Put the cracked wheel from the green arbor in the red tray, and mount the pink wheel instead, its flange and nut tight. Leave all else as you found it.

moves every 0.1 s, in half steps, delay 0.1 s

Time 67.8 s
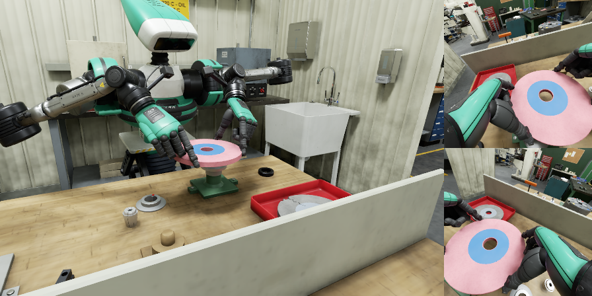C519 R483556401531592525562500421075t514486622i515608623m506544574r490541566l478539559e373543413 L511555423469591475438500578074t513513623i515392623m506457575r490460566l479461559e563512525

R527502570502492499500 L501500553500494500500i505517505
R521502552502494499500t517524505 L496500534t522476504
R518498536 L492496516
R514498527502496499500 L489496506501498502500
Rt517525505 Lt523475504
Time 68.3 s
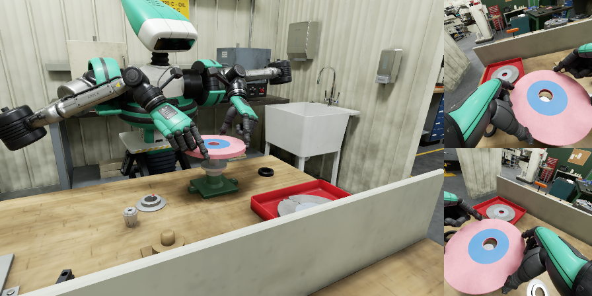C519 R486557412530592526564500423075t514486622i515608623m506544574r490541566l478539559e376544413 L514556435470592474435500576073t514513623i514391622m506457575r490460566l479461559e564513534

Rt518525505
Rt518526505 L488496494
Li506517505
Lt524475503
Rt519527505i507478506
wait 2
Rt519527504
R509500518t519527504 L486496495t524476503
R510502520 L485500497
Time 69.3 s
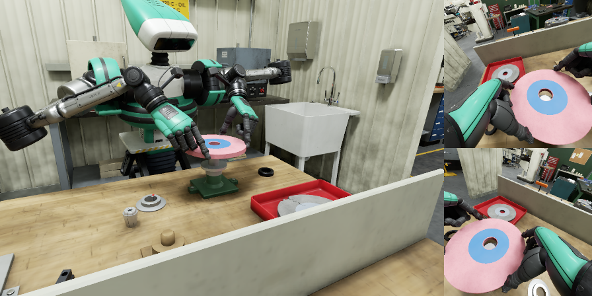C519 R486557412530592526565501424074t515487623i515609622m506544574r490541566l478539559e376544413 L514556435470592475435500576073t514512623i515391622m506457575r490460566l479461559e564513535

R510506520t519527504 L485504497
R510510520 L486510498
R510516520 L486514498
R510520520t519528504 L486518495
R509522518 L485522494t523476503
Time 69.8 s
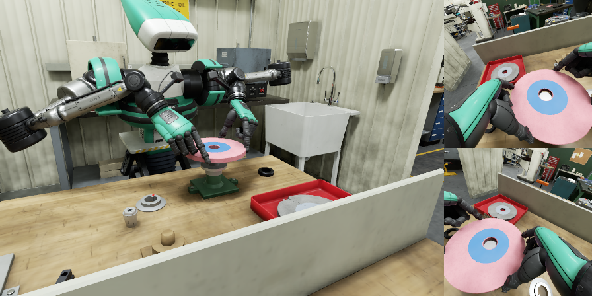C519 R486561413530592526565501424074t514487623i515609622m506544574r490541566l478539559e374546413 L514560436470592474435500576073t514512623i515391622m506457575r490460566l479461559e565515535

R511526517 L485524494
R512524516 L485524494t523477503
R511522517 L485522494
R510520515t519527504 L485518494
R511516517t518526504 L485514494t523478503
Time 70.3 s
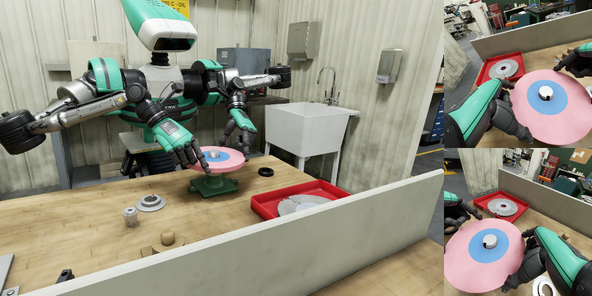C519 R486568413530592526565501424074t514487623i515609622m506544574r490541566l478539559e373548415 L514567436470592474435500576073t514512623i515391622m506457575r490460566l479461559e565518534

R512512516t518525504 L485510494t523479503
R510508515 L485506494t522479503
Rt518524504 L485502494t522480503
R511500517500498497500t518523504
Lt522481503
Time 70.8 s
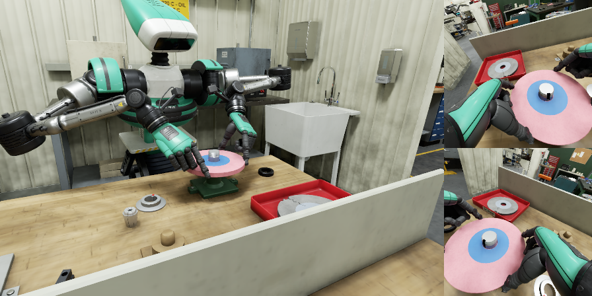C519 R486570413530592526565500424074t515487623i515609622m506544574r490541566l478539559e372549415 L514569436470592474435500576074t515513623i515391622m506457575r490460566l479461559e565519534

Rt517522504 Lt521481503
Rt517521504 Lt521482503
hold
Rt517520504 Lt520483503
hold
Rt516519504i506478506 Lt520484503
hold
Rt516519504 Lt519485503
Rt516518504
R508500514 L488500497t519485503
R505500513t515518504 L489500499e499494493
R500498510t515517504 L494500502t518486503e500492500
R497498505t514517504i505479506 L499498506
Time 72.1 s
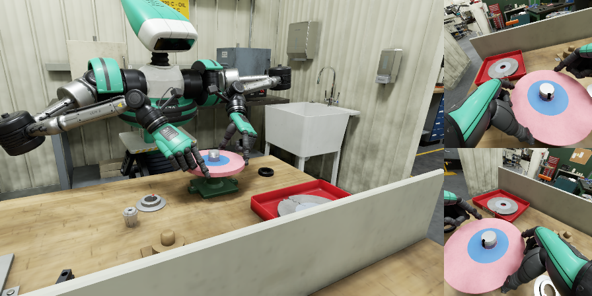C519 R485571413531592526565500424075t517486623i517608623m506544574r490541566l478539559e371548415 L514569436470592474435500576074t517514623i517392623m506457575r490460566l479461559e565518535

R494496502t512517504 L503496508t515487503
R490492500t509516504i503480505 L506494511
R490486500t506515503 L505486509t510488502
R493476501t503513503i502486503 L505474509t507490502
R497458502t501511502i502491502 L502458506t506492502i501508502
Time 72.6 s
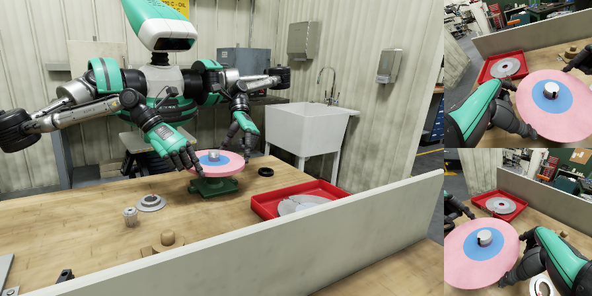C519 R483568410531592526565500424059t523495625i518594627m506544574r490541566l478539559e369546416 L517566438470592474435500576061t526506625i519404626m506457575r490460566l479461559e565518539

R498446504t500505501i501498501 L502450506t499497501
R498454504t495496499i500505499 L502456506t489507498i496492498
R497468500t492489497i496516496 L502470503t488509498i496488497
R499484498t492489497i496514496 L502484499t490509498i496488497
Rt495492498i497510497 L500494500
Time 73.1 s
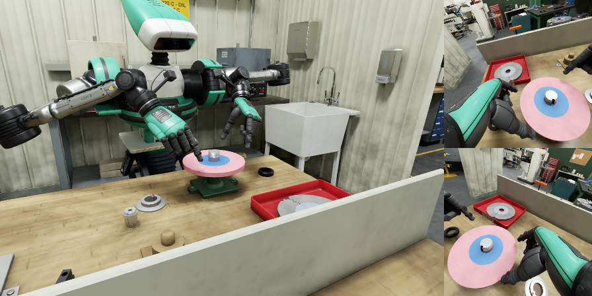C519 R482558411531591526565500424066t517492624i516601625m506544574r490541566l478539559e370544415 L517557439469592474435500576069t517510624i516397625m506457575r490460566l479461559e565515541

Ri499505498
hold
Li500498499
L500500500
Li502497499m500499509
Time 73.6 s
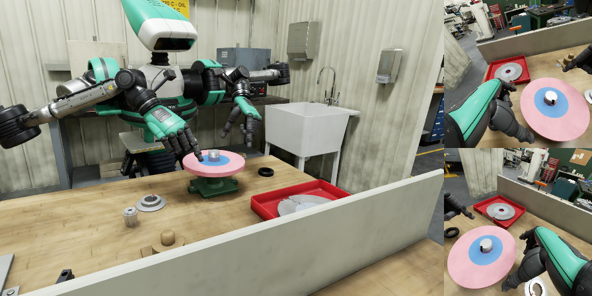C519 R482558411531591527565500424070t515488623i515603625m506544574r490541566l478539559e370544415 L517557439469592474435500576070t515512623i516398625m506457575r490460566l479461559e565515541

Li505496499m499492529
Li507496499m499465546
Li506497499m500445540
Li504497499m501448522
Lm501467505
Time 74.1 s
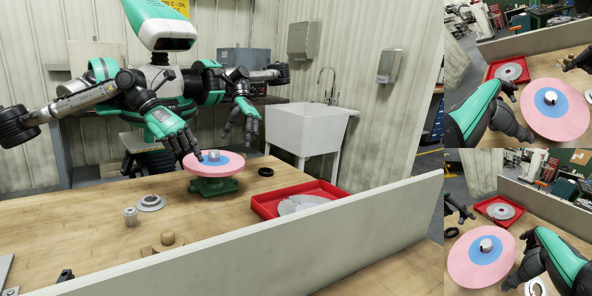C519 R482559411531591527565500424070t515488623i515603625m506544574r490541566l478539559e370544415 L517557439469592474435500576094t515512623i523398626m505408625r490460566l479461559e565515541

Lm501486500
hold
hold
Ri501503499m500500503 Lm500499500
Ri503503499m499502519
Ri506503499m499523541
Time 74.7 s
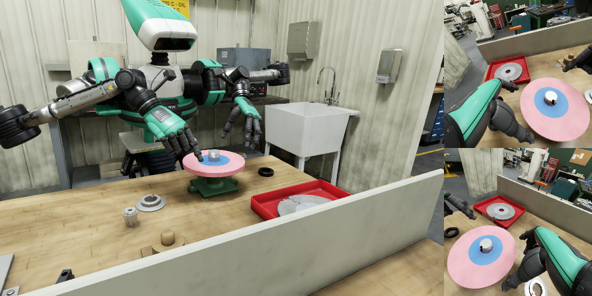C519 R482559411531591527565500424070t515488623i517603625m506543580r490541566l478539559e370544415 L517557439469592474435500576096t515512623i524398625m506394626r490460566l479461559e565515541

Ri507503499m500547545
Ri504504499m501559531
Ri503504499m501541512
Rm501522501
hold
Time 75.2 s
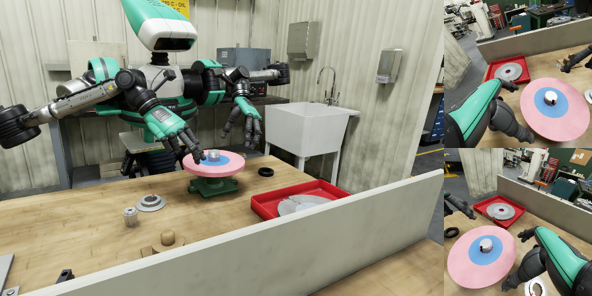C519 R482559411531591527565500424096t515488623i523605624m506603626r490541566l478539559e370544415 L517557439469592474435500576096t515512623i524397625m506394626r490460566l479461559e565515541

hold
R496500498498498501500t500504501i500495501m500496500 L504500502502496499500t500490502i500503500m500504500
R489500496497498505500t500509501i500490501m500489500 L511500504503494498500t500484502i500508500m500510500
R480500490492498509500t500513501i500488501m500488500 L520500510508488494500t500484501i500509500m500511500
R470502485489496511500t500513500i500489500m500488500 L530502512511482491500t500488500m500511500e499486493
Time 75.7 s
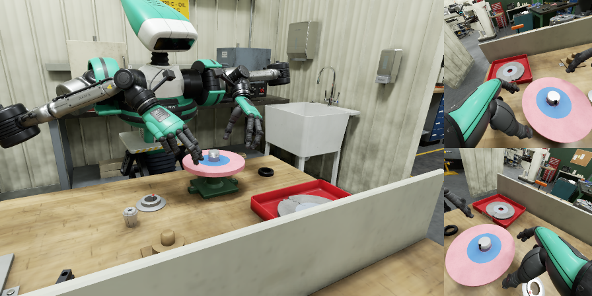C519 R480559410527593524566500425085t515497624i524596626m506597625r490541566l478539559e369543415 L520557441472593475431499572079t515498625i523406626m506402626r490460566l479461559e565515541

R462504481485496514500t500512500i500489500m500488500e485488507 L535502516514478489500t500497500i500507499m500511500e497482490
R457504480485494517500t500511500i500489500m500488500e475480507 L539502518516474488500t500495500i500501500m500502500r500500499
R457506480485494517500i500496500m500495500 L541506516519472488500t500486499i500506500m500506499r500500498l500500499
R457502478484494518500i500496500m500496500 L542504515519472488500t500499500i500502500m500503500r500500499l500501500
R457504480484494518500t500505500m500498500 L544504517519474488500t500497500i500503500m500504500
